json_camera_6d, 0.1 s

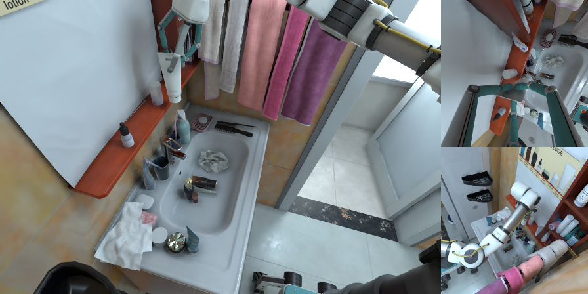R -135 -229 631, -42 52 74, 79 62 1, 13, tips 0 -11 197, 8 3 197, -17 8 200. Base. Camera 895, 6 -66 -75
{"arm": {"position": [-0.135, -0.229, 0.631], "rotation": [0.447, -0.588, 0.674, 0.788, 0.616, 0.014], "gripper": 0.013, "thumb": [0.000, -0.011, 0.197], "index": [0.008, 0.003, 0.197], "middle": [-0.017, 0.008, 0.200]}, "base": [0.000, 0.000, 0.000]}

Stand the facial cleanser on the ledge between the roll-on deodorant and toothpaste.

{"arm": {"position": [-0.139, -0.255, 0.657], "rotation": [0.621, -0.484, 0.617, 0.678, 0.727, -0.112], "gripper": 0.000, "thumb": [0.000, -0.007, 0.196], "index": [-0.001, 0.005, 0.195], "middle": [-0.002, -0.001, 0.194]}, "base": [0.000, 0.000, 0.000]}
